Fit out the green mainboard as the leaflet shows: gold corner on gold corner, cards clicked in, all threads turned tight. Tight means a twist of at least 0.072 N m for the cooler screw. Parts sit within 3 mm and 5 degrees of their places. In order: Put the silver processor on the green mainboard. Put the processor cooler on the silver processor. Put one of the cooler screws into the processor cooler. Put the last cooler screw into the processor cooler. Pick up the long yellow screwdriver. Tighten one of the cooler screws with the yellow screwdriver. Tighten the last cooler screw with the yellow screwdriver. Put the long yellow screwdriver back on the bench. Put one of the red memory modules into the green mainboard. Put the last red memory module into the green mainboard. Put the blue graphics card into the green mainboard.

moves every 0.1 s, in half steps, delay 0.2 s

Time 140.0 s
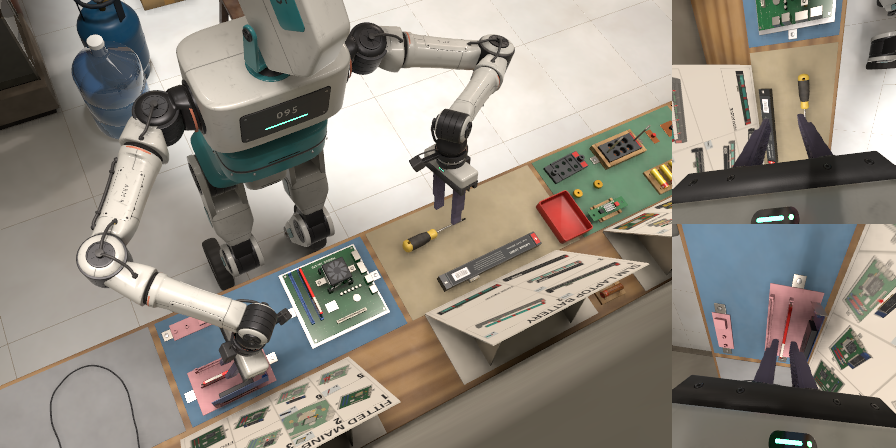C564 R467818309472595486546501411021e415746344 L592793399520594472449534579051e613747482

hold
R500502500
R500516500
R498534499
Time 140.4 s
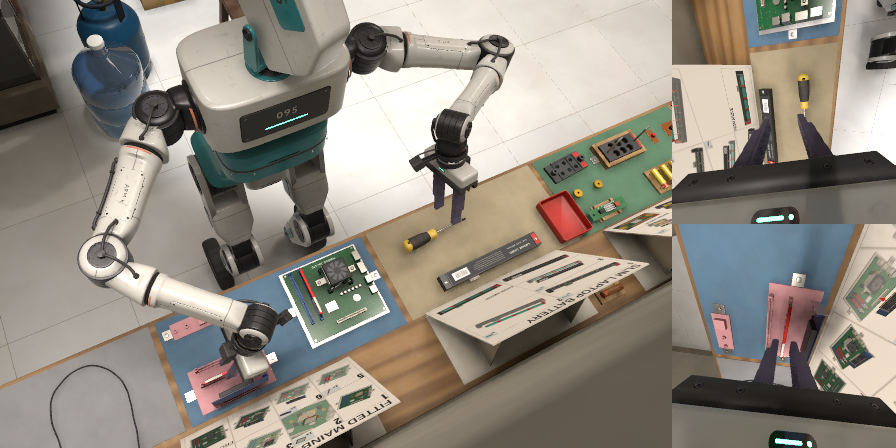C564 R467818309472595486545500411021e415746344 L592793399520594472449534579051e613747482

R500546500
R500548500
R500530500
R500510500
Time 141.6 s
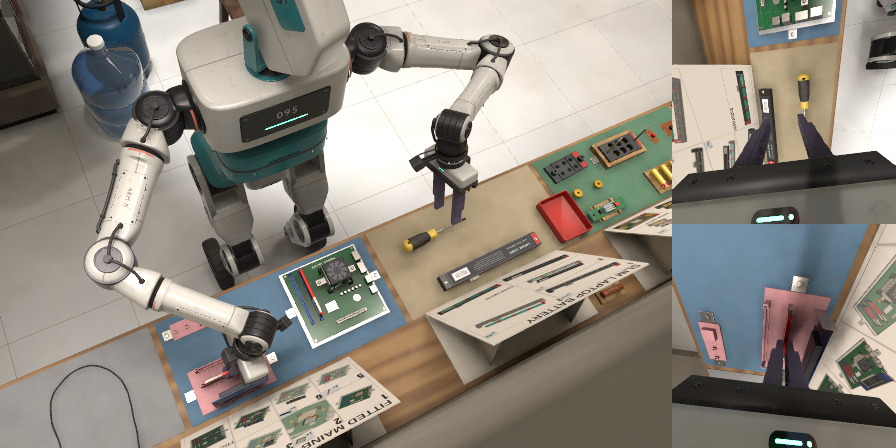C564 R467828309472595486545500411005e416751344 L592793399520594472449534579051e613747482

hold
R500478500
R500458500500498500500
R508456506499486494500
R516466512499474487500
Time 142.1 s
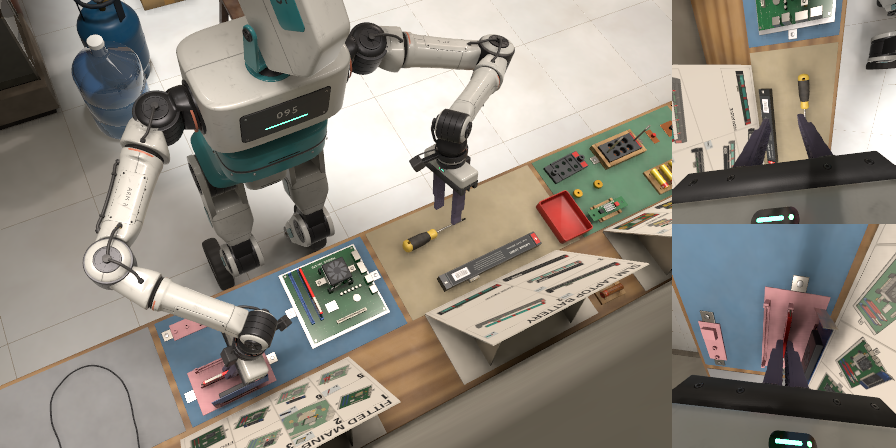C564 R467827309472595486545500411005e416750344 L592793399520594472449534579051e613747482

R523474519497470483500
R529480525497468483500
R532486528496466482500
R533488529496466482500
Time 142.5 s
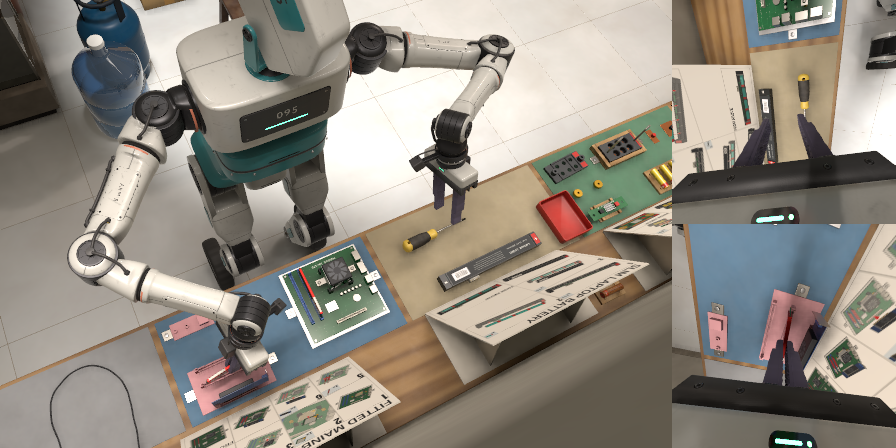C564 R470819312483597481559495419005e410747345 L592793399520594472449534579051e613747482

R532490530496468485500
R534490532495466487500
R534492534494464488500
R535494537495464489500e487492505
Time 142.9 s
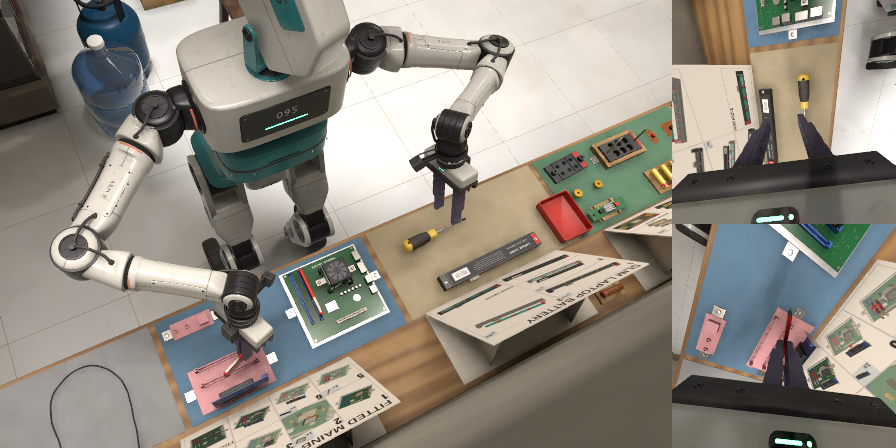C564 R477816318501597475576483438005e403746347 L592793399520594472449534579051e613747482

R535494540496464495500e500494500
R536496543497464500500e513500495
R537498544497464505500
R536498546497464508500
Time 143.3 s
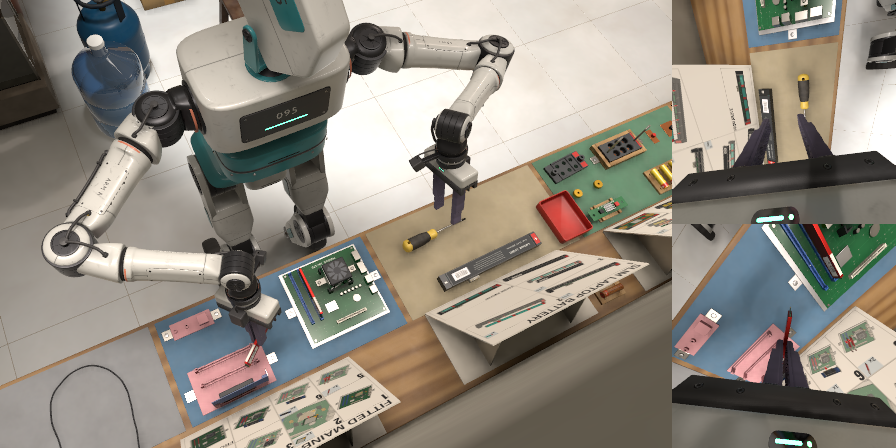C564 R485814326515595474589475462005e400746348 L592793399520594472449534579051e613747482

R535500544499464509500
R535502544497464510500
R533504543496464512500
R533504543495464514500
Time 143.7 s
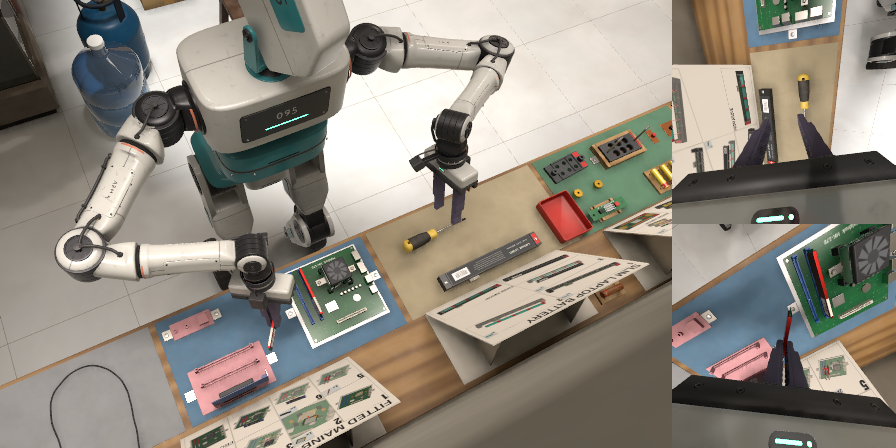C564 R493814336517596476597480489005e407746346 L592793399520594472449534579051e613748482

R533508543495466514500
R531510542493466513500
R531514539492466511500
R530518537491466509500
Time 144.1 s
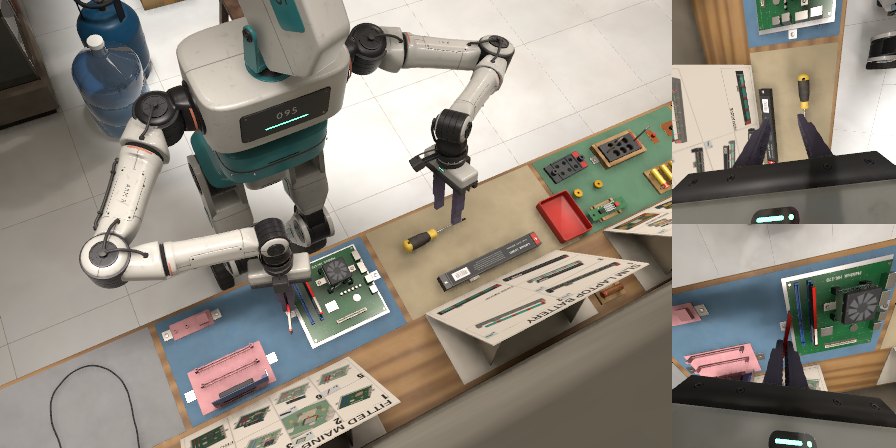C564 R500815346514596477598490517005e418745343 L592793399520594472449534579051e613748482

R523520526491472506500
R514522515493478503500
R505514506497488500500
R500504503
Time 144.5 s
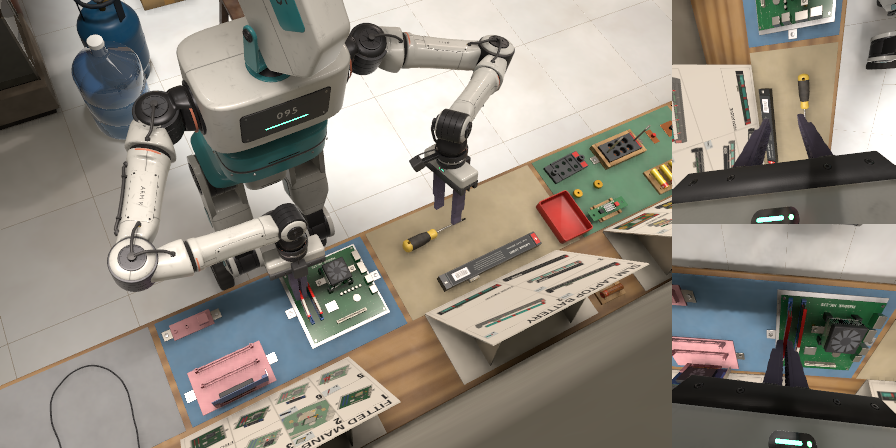C564 R506819354513595473591499541005e429746343 L592793399520594472449534579051e613748482

hold
hold
R500506500
R500514500
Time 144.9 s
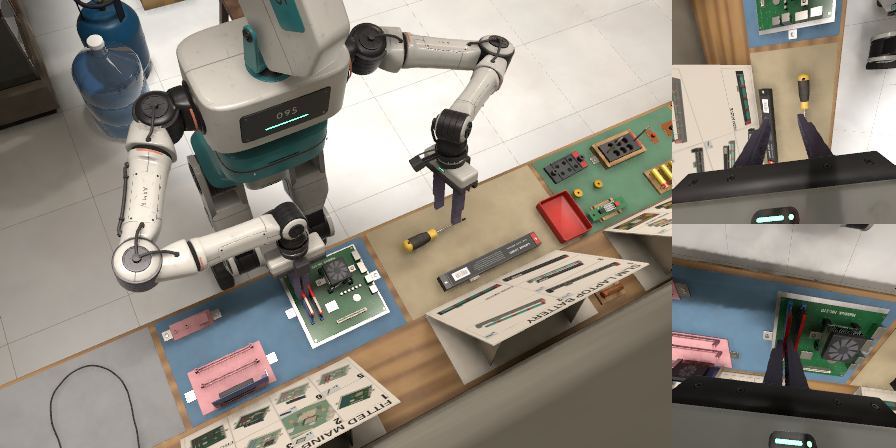C564 R507821355514595473589500546005e430747343 L592793399520594472449534579051e613748482

R500522500
R501526498
R500520500
R499514502502500501500
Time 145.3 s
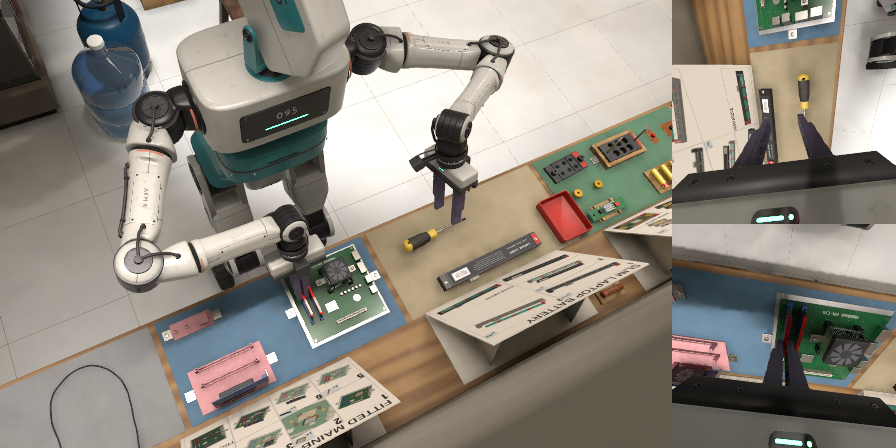C564 R507824354514595472589500545005e430748343 L592793399520594472449534579051e613748482

hold
hold
R499518502
R499526502
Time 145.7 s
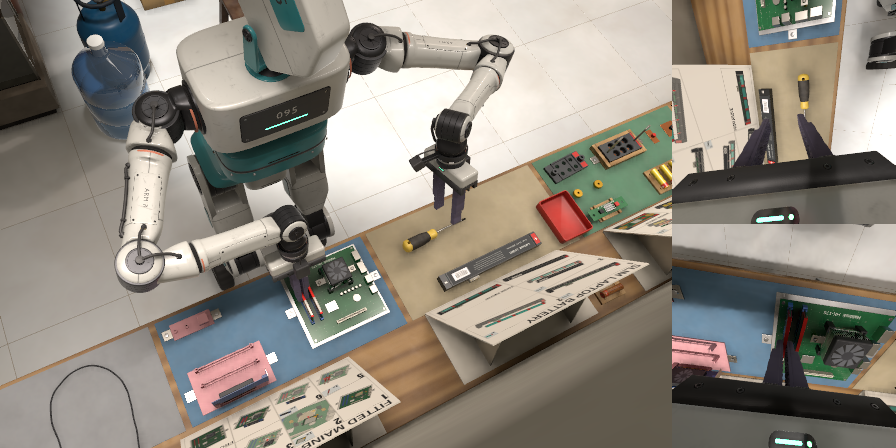C564 R507825354514595472589500545005e430749343 L592793399520594472449534579051e613748482

R499532502
R499536502
R499536502
hold
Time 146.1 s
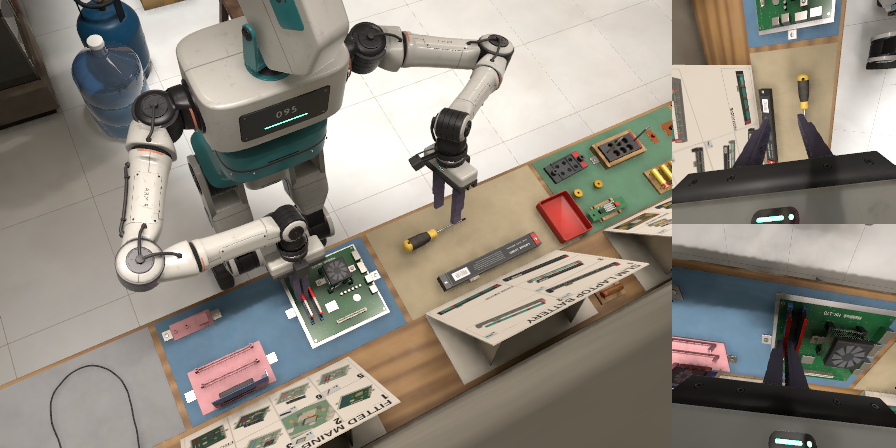C564 R507825354515595471589500545005e430749343 L592792400520594472449534579051e613747482

hold
hold
R499512502
R499494502
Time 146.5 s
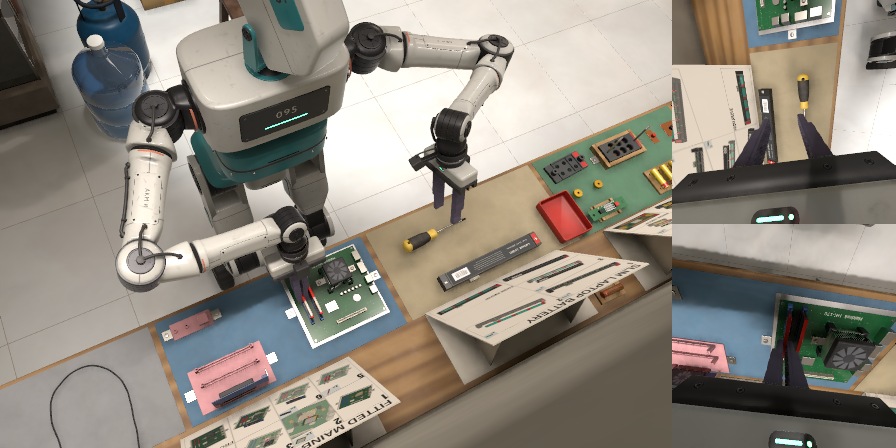C564 R507826354514595472589500545005e430750343 L592793400520594472449534579051e613748482

R500490503
hold
R500490503
hold
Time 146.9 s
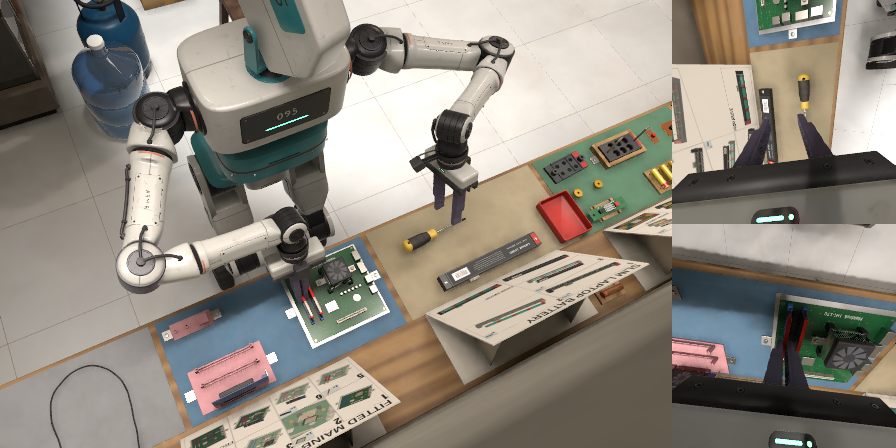C564 R507826354514595472589500545005e430750343 L592793399520594473449534579051e613748482

hold
R500494503
R500496503500500500510
R500496503500500500508
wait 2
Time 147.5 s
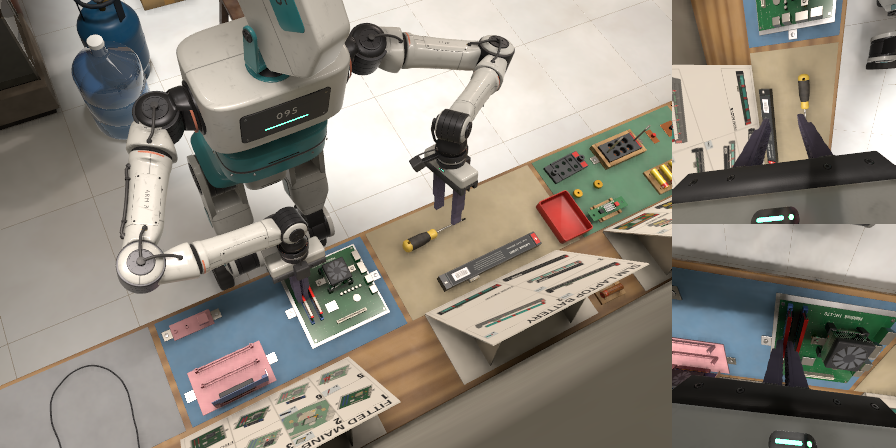C564 R507826354514595472589500545007e430750343 L592793399520594472449534579051e613747482

hold
hold
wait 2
R498476499
R498452499501502498500
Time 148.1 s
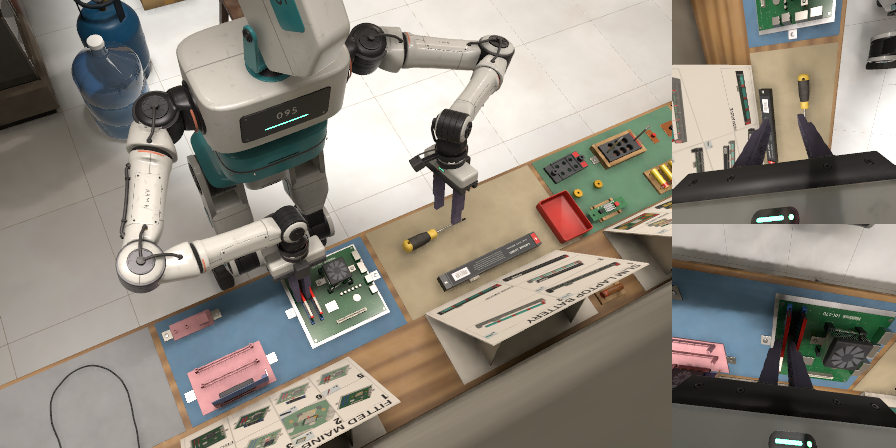C564 R507825355514595472589500545013e430749343 L592793399520594472449534579051e613748482

R496448495506512495500
R490456486511522491500
R484464471514528488500e452486502
R480468463513530485503e442488505
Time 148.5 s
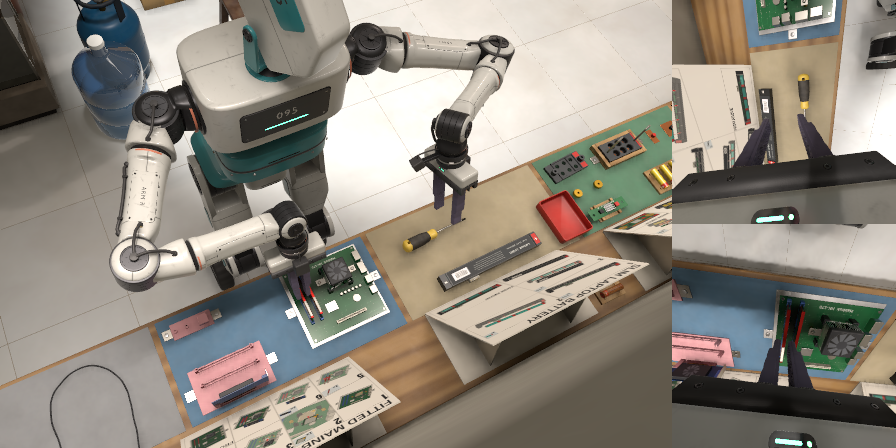C564 R507817354515595474591497541013e428746343 L592793399520594472449534579051e613748482

R476474458512532487500e448492507
R472480453508534489505
R472482450504536491500
R470484449503536492507
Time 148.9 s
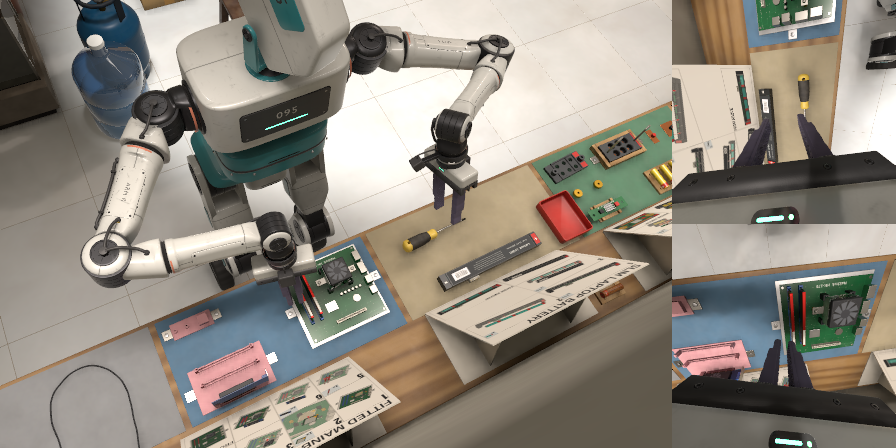C564 R502810347519596479597485519013e417743344 L592793399520594472449534579051e613748482

R468488448502536494500
R468490448501536496503
R468492448501536496500
R468494448502538494500
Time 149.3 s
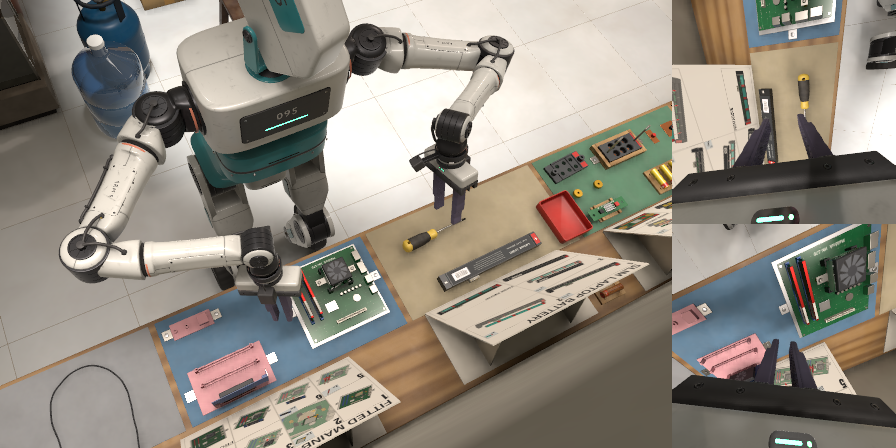C564 R496807335519595477597478491020e408743345 L592793399520594472449534579051e613748482

R468496448502536494500
R468496448503536492505
R469498451509534491500
R469500453513532489500
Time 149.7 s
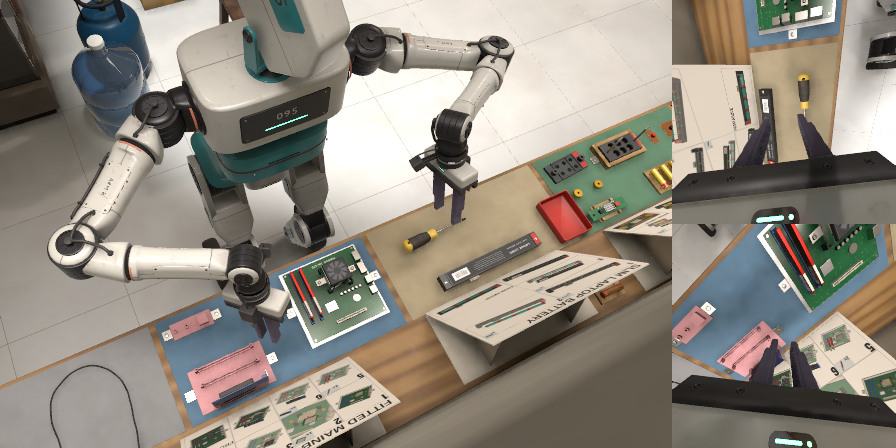C564 R489805324516595474590475464023e403743347 L592793399520594472449534579051e613748482

R473502456518530488500
R475502460521526488504
R477504464524524487500
R478506465525522489500
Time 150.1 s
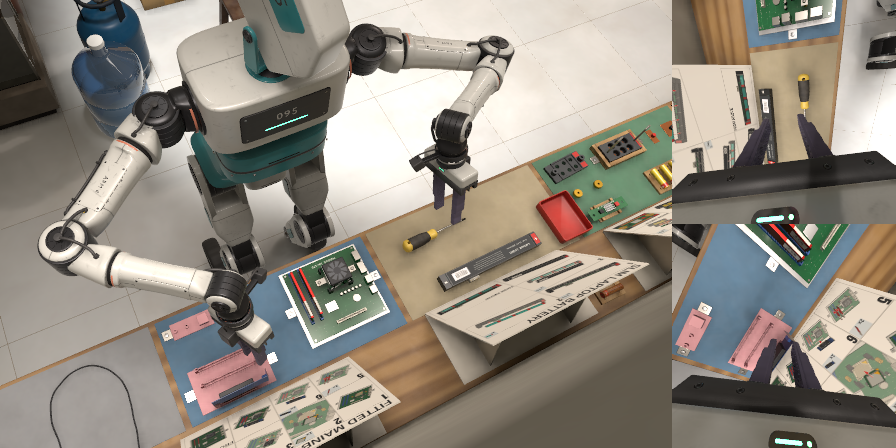C564 R482805313518596479575473440028e399744349 L592793399520594472449534579051e613748482

R481506469527522490500
R482508470527520490500e511500495
R481512472529520491500
R481516474529520491500
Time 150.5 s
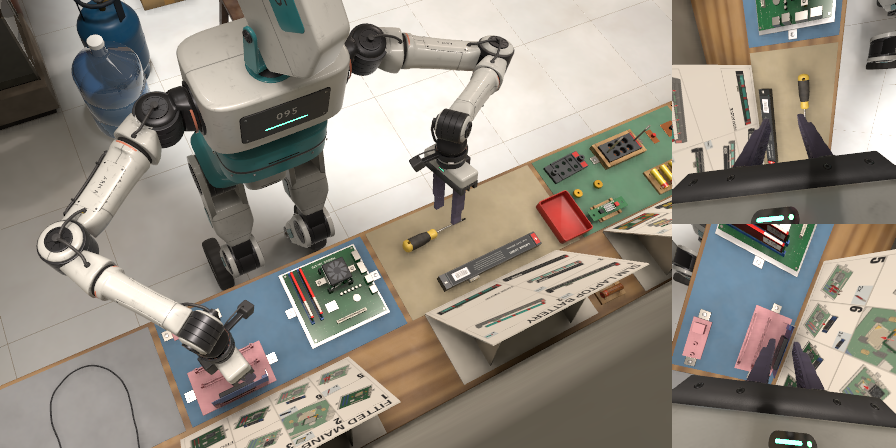C564 R477806305524597495561481423032e398746349 L592793399520594472449534579051e613748482

R488520482522516494500
R494518488515512496500
R496512495508508499500
hold
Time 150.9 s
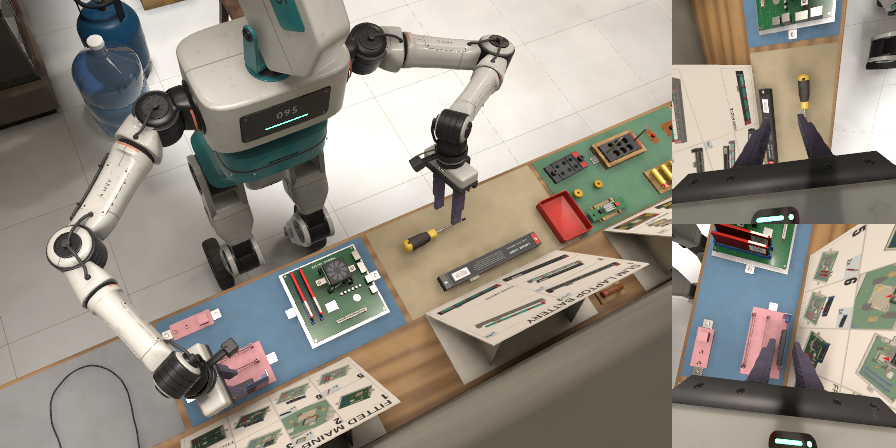C564 R474809300530595511548495413032e402747348 L592793399520594472449534579051e613747482

R500500500
hold
R500502500
R500516500
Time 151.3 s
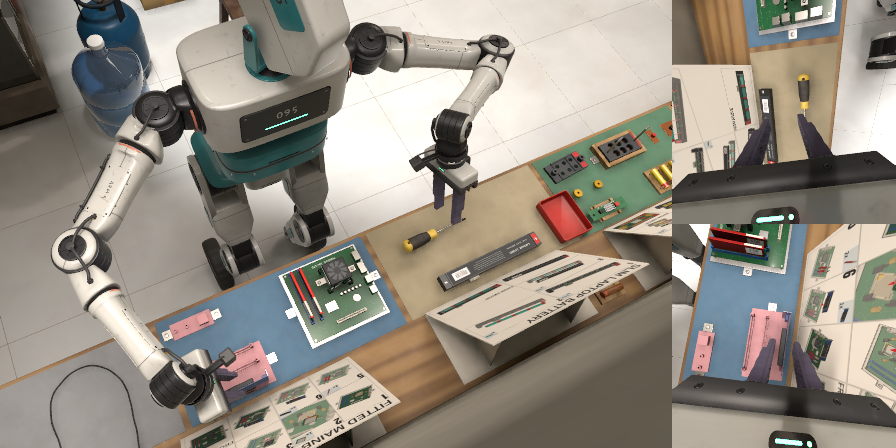C564 R473811299532594514545498411032e403748347 L592793399520594472449534579051e613747482

R500532500
R500540500
R500542503
R502536501
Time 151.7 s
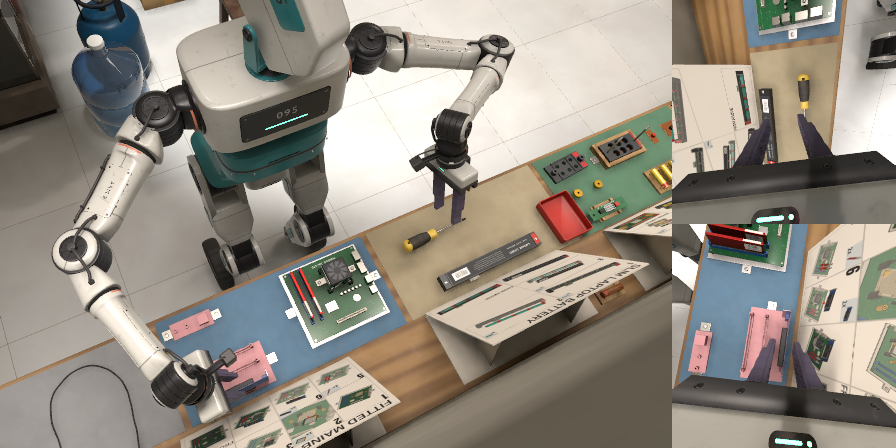C564 R473814299531594514545498411032e403749347 L592793399520594472449534579051e613747482

R500528500
R500516500
hold
hold
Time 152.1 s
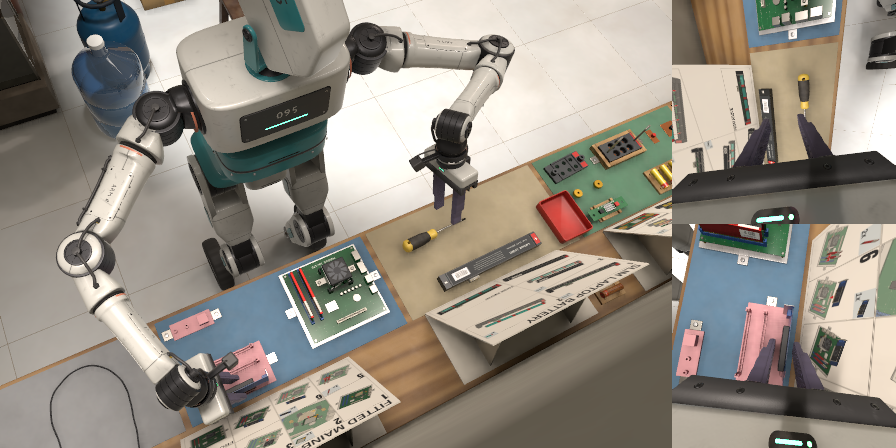C564 R473822299531594514545498411032e404752348 L592793399520594472449534579051e613747482

R498500499500500500468
hold
hold
hold
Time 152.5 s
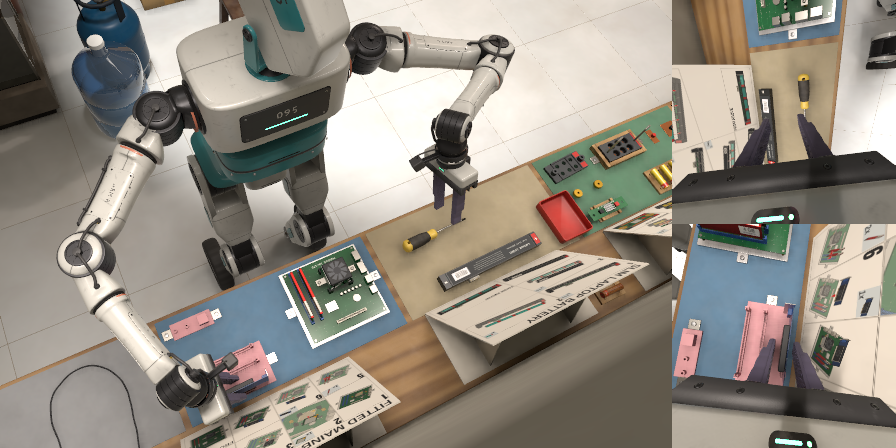C564 R473823299531594514545498411032e404753348 L592793399520594472449534579051e613747482

hold
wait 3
R502482501
R502462501
R500448500
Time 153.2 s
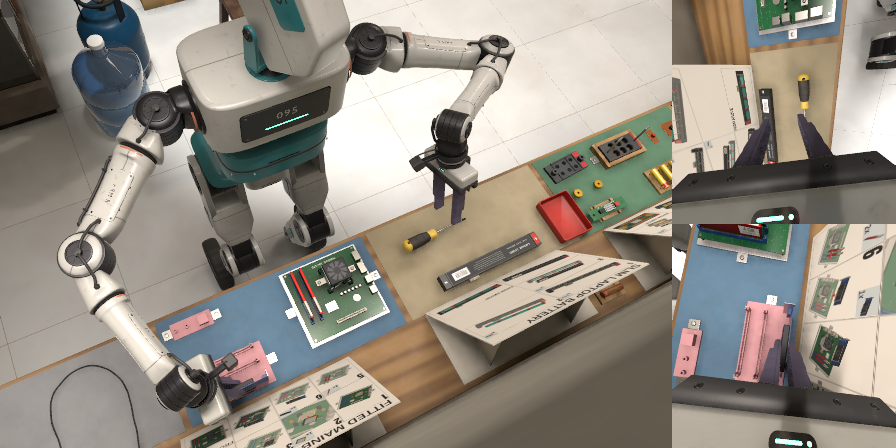C564 R473823299531594514545498411011e404753348 L592793399520594472449534579051e613747482

R503444502497500500500
R521448512489502505500
R540456524479506509500
R551468532473508510500
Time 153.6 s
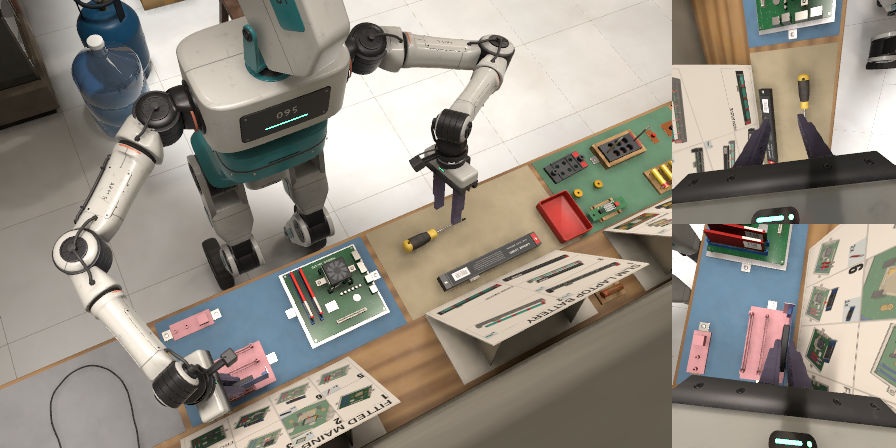C564 R474813300531594513545497411011e403749347 L592793399520594472449534579051e613747482

R557480534470508511500
R562488537470508511500
R567492541471508509500
R574494548478508504500e550490484
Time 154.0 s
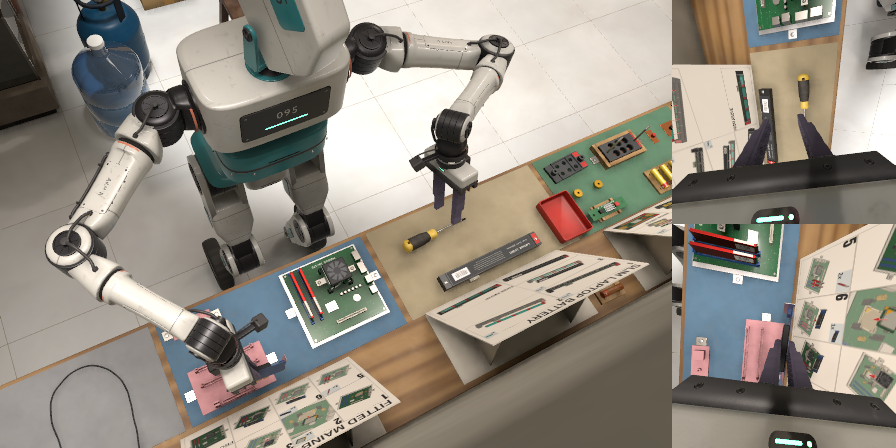C564 R484806306524597492541483410011e402745347 L592793399520594472449534579051e613747482

R579498554486506500500e558490485
R582502557495502497500
R581504558505498493500
R582508561514496490500
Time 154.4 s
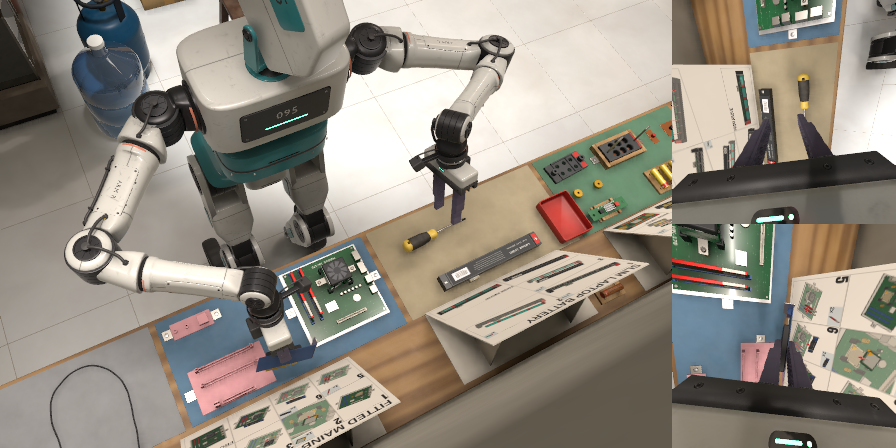C564 R500805316519595474537468413011e413742344 L592793399520594472449534579051e613747482

R581510563523494489500
R576514562529492491500
R571516558531490491500
R571522558531490491500
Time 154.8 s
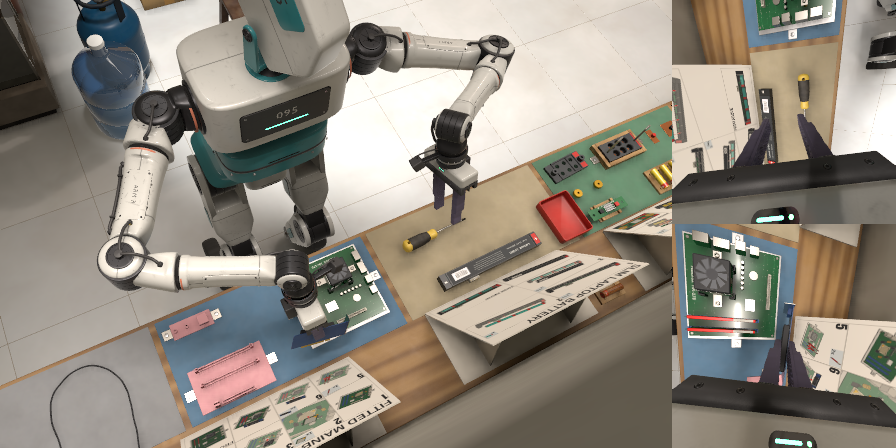C564 R518806330525595483538475411011e427745343 L592793399520594472449534579051e613747482

R566528555529490494500
R550532543522492496500
R532534528514496498500
R513522512
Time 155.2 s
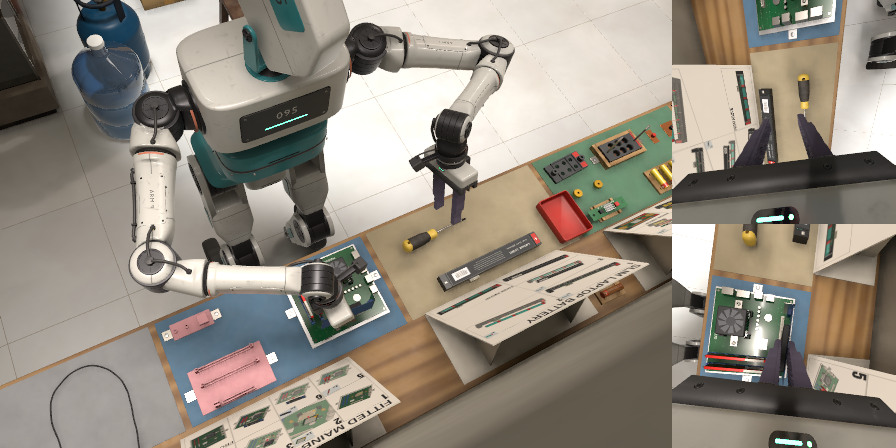C564 R534811343530595509544494410011e439751344 L592793399520594472449534579051e613747482

R503506502503500500500
hold
R500500500500500500500
hold
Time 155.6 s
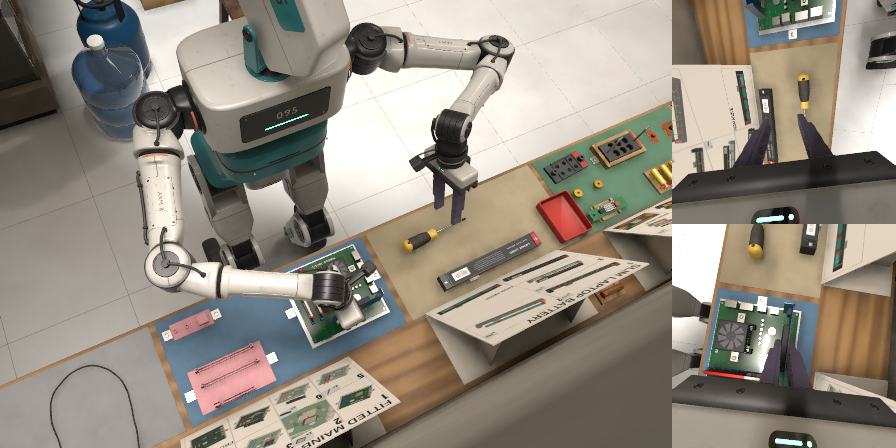C564 R538816347531594516545500411011e443755345 L592793399520594472449534579051e613747482

R498504499
R498510499
R498518499
R498522499
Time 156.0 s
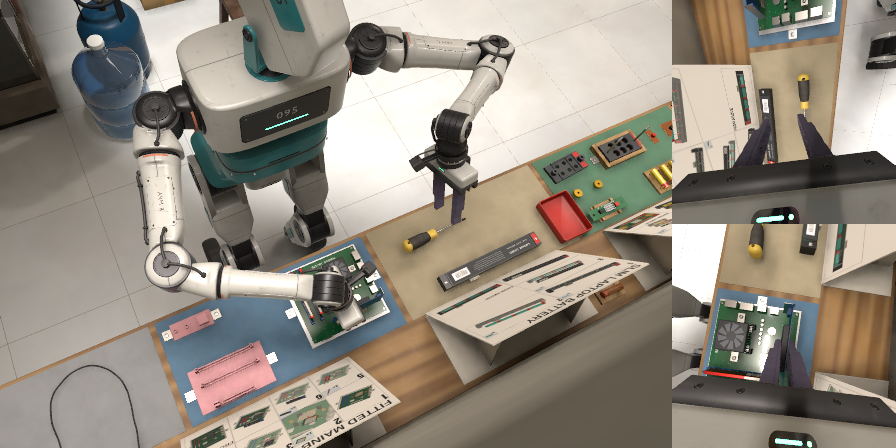C564 R538817347530594516545500411011e443755345 L592793399520594472449534579051e613747482

R498514499
hold
R500500500
hold
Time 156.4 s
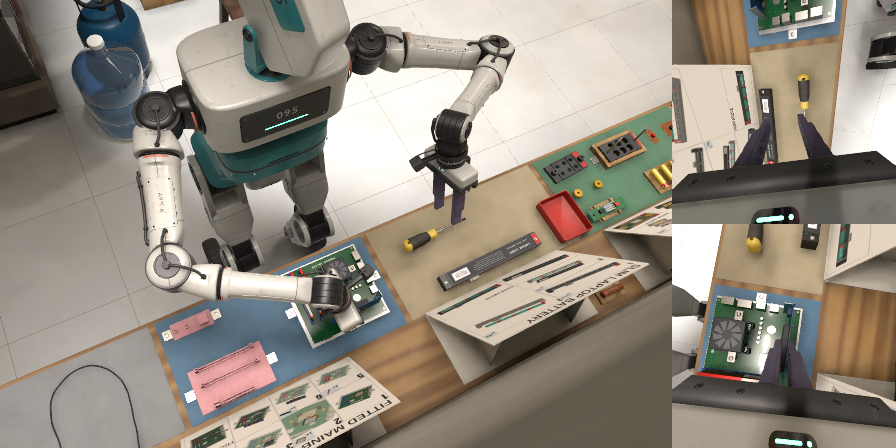C564 R538820347531594516545500411011e443757345 L592793399520594472449534579051e613747482

R500502500
R500512500
R500524500
R500536500
R500546500
R500548500
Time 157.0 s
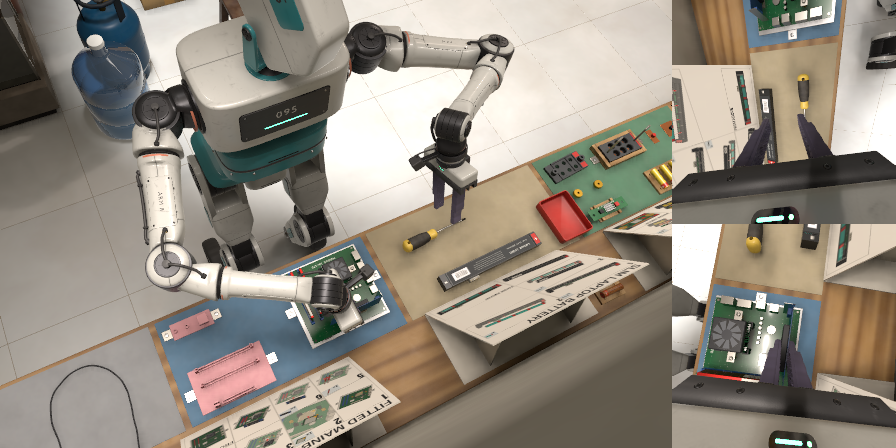C564 R538820347531594515545500411011e443757345 L592792400520594472449534579051e613747482

hold
hold
hold
R498532499
R498518499
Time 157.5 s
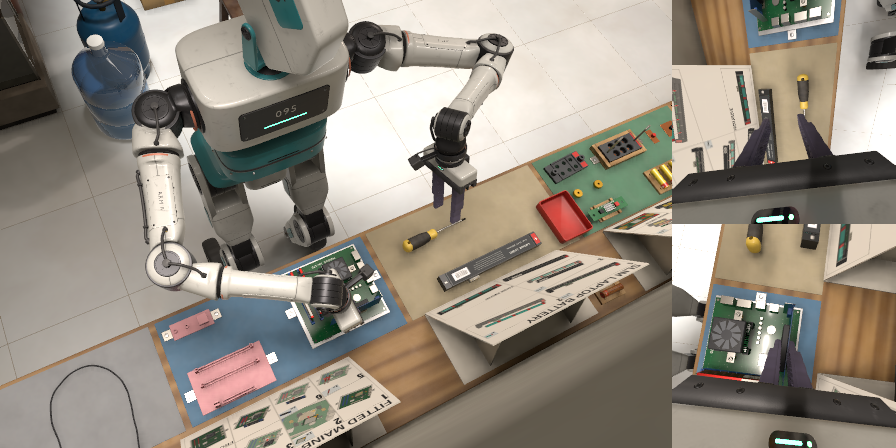C564 R538821347531594515545500411011e443757345 L592792400520594472449534579051e613747482

R500506500
R500494500
R500492500
hold
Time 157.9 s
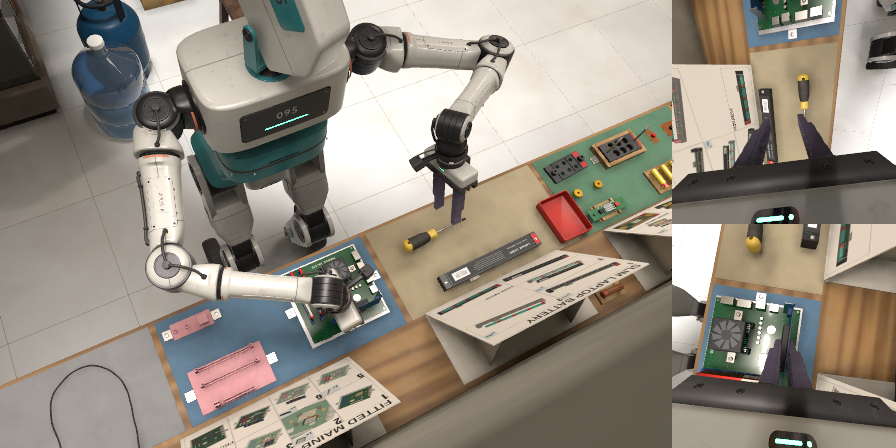C564 R538821347531594515545500411011e443757345 L592793399520594472449534579051e613748482

hold
R500494500
R500498500500500500517
hold
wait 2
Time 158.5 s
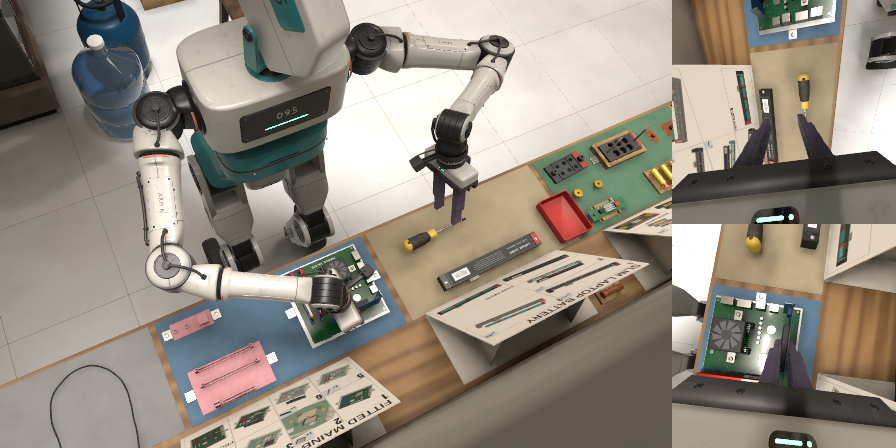C564 R538821347531594515545500411011e443757345 L592793399520594472449534579051e613747482

hold
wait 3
R498502499
hold
R500502500
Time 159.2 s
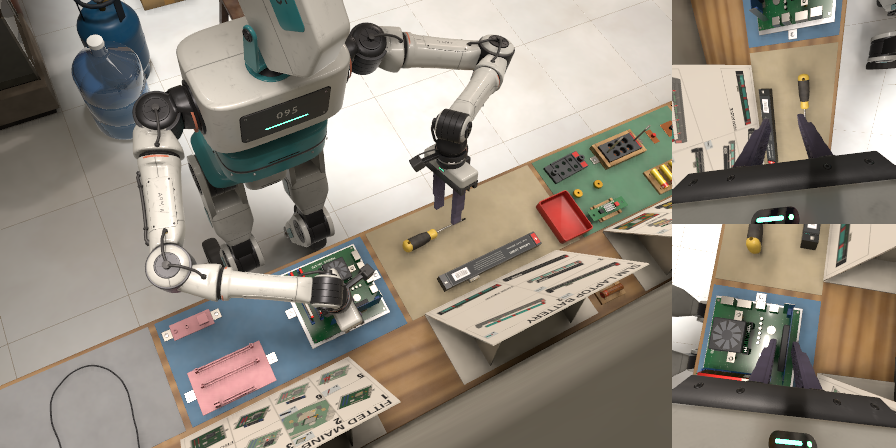C564 R538820347531594515545500411028e443757345 L592793399520594472449534579051e613747482

hold
hold
R500468500
R499434502499500502500
R492422501492502501500
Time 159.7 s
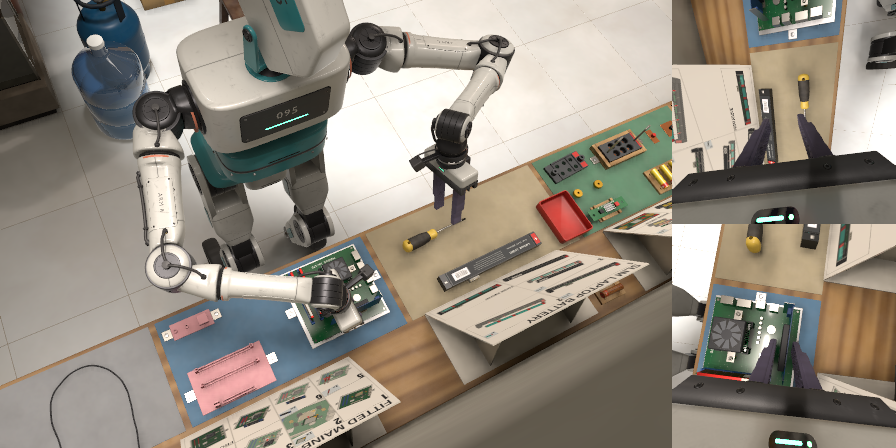C564 R538821346531594515545500411028e443757345 L592793399520594472449534579051e613747482

R483426507486504502512
R467428518483506503500
R453434528482506502523
R441444534479506502500
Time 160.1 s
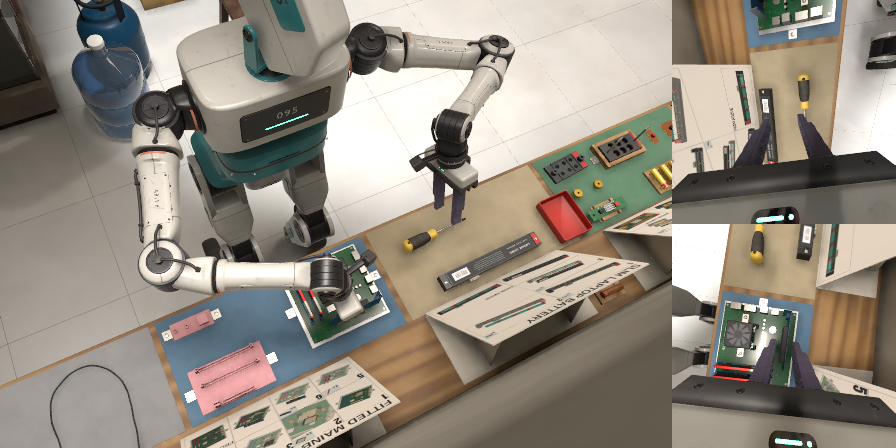C564 R536805347530595509544495410028e441748344 L592793399520594472449534579051e613747482

R435456539480506503523e455460497
R431472544482506502500e456464500
R430486543482506502500
R446502535486504502500
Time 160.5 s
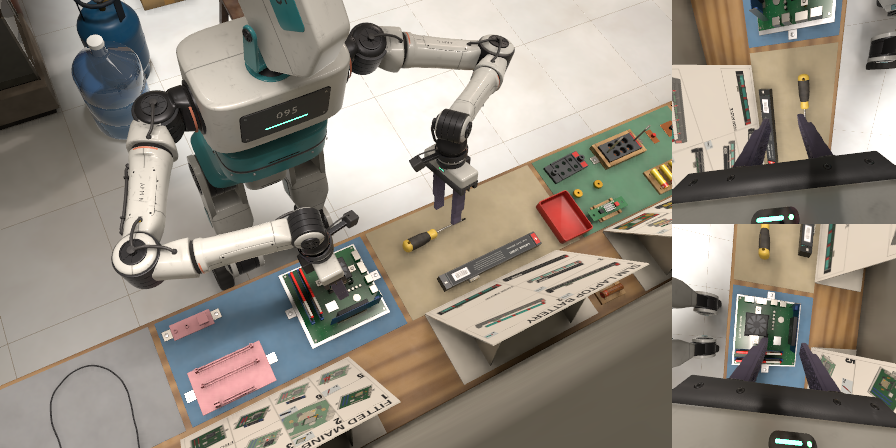C564 R524792355529595493539481410060e432739343 L592793399520594472449534579051e613747482

R465516522490504503500
R483516510
hold
hold
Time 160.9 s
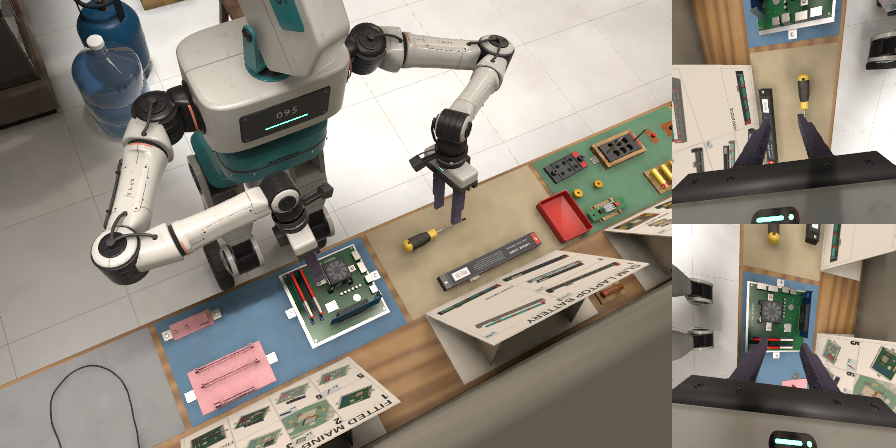C564 R512792362529594480536470411060e425736343 L592793399520594472449534579051e613747482

hold
hold
hold
R503498500
